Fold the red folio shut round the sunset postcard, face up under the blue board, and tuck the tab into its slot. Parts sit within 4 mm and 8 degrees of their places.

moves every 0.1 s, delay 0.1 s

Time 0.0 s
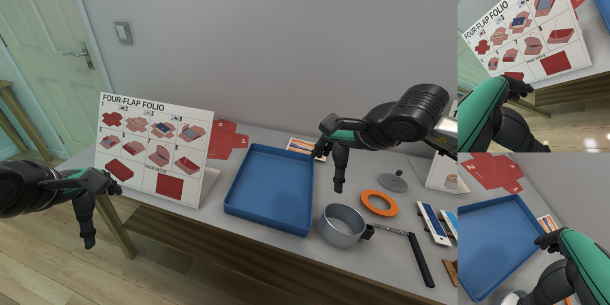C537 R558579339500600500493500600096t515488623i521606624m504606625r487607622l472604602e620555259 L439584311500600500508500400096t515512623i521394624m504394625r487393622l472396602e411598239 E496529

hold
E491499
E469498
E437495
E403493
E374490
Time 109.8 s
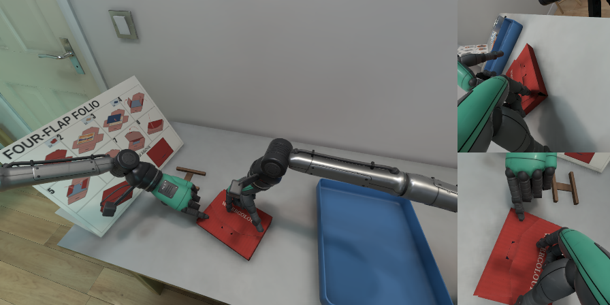C544 R509624317512593465432534565069t516490624i515604624m506544574r490540566l481535561e595559280 L470630328523594527413507549068t515509624i514396624m506457574r490460566l481466561e389548276 E504538

hold
R499501499 L501500501
R499500498 L502500502
R498500498 L502500503
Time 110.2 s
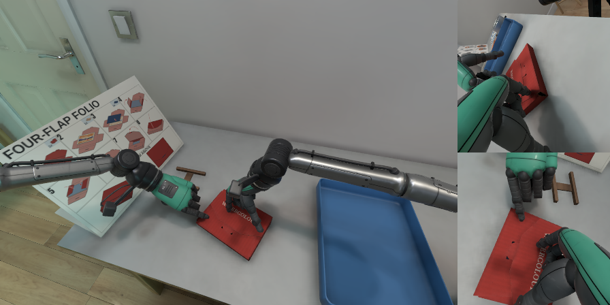C544 R509624317512593465432534565069t516490624i514604624m506544574r490540566l481535561e595560280 L470630328523594527413507549068t515509624i514396624m506457574r490460566l481466561e389548276 E504538

R499499498
R499499498 L502501502
R499499498 L502501502
R499499499
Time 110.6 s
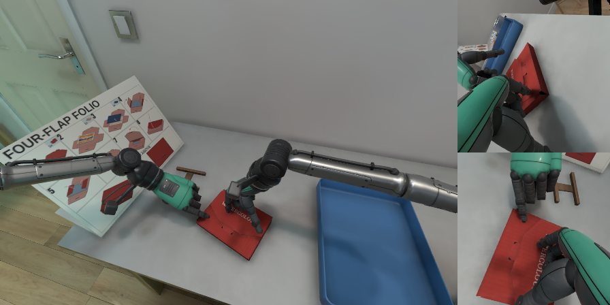C544 R508624316512593465432534565069t516490624i514604624m506544574r490540566l481535561e595560280 L471630329523594526413507549068t515509624i515396624m506457574r490460566l481466561e390548277 E504538

hold
hold
hold
hold
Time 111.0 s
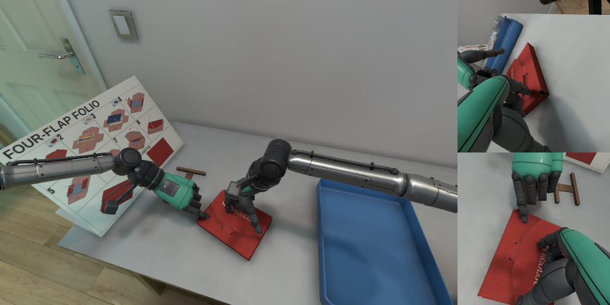C544 R508624316512593465432534565069t516490624i514604624m506544574r490540566l481535561e595560280 L471630329523594526413508549068t515509624i515396624m506457574r490460566l481466561e390548277 E504538

hold
hold
R500499499 L501501502
R499498499 L502501502
R499498499
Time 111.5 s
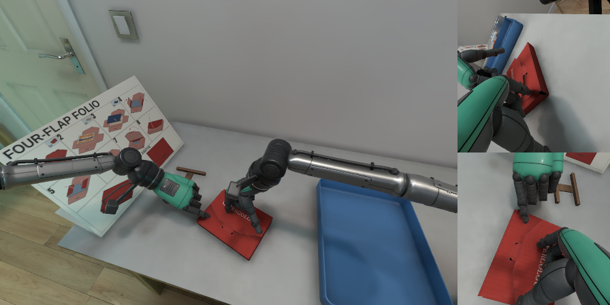C544 R508623316512593464432534565069t516490624i514604624m506544574r490540566l481535561e595559280 L471630329523594526413508549068t515509624i515396624m506457574r490460566l481466561e390548277 E504538

L501500501
hold
hold
hold
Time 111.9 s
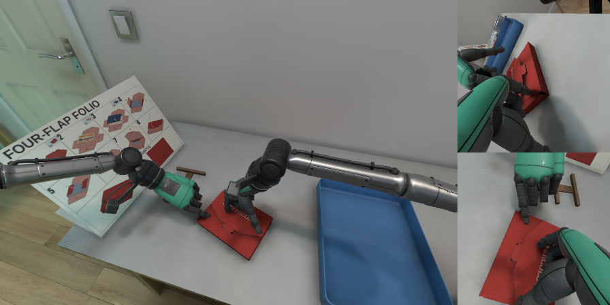C544 R508623315512593465432534565069t516490624i514604624m506544574r490540566l481535561e595559280 L471630329523594527413507549068t515509624i515396624m506457574r490460566l481466561e391548277 E504538

R501501501 L500501499
R502501502 L499501498
L498501498
hold
hold
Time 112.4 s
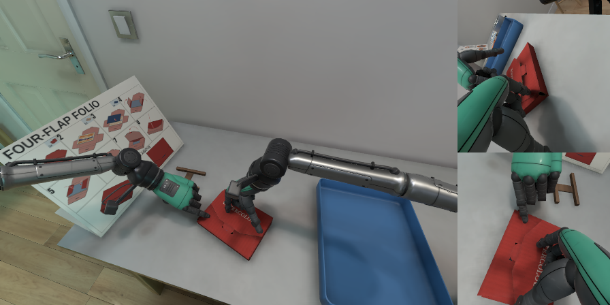C544 R508623316512593464432534565069t516490624i515604624m506544574r490540566l481535561e595559280 L471630329523594527413507549068t515509624i514396624m506457574r490460566l481466561e390548277 E504538

hold
R501500501 L499501499
R501500502 L499501498
hold
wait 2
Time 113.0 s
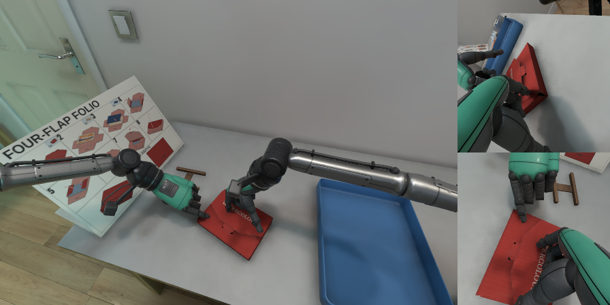C544 R509623316512593464432534565069t516490624i515604624m506544574r490540566l481535561e595559280 L471631328523594527413507549068t515509624i513396624m506457574r490460566l481466561e390548276 E504538

L499501498
L498501498
Le500495501
hold
R500501500
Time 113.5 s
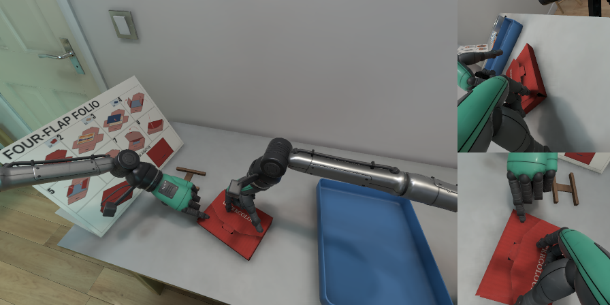C544 R509623317512593464432534565069t516490624i515604624m506544574r490540566l481535561e595559280 L470631328523593527413507549068t515509624i513396624m506457574r490460566l481466561e390548276 E504538

R500502500
hold
hold
hold
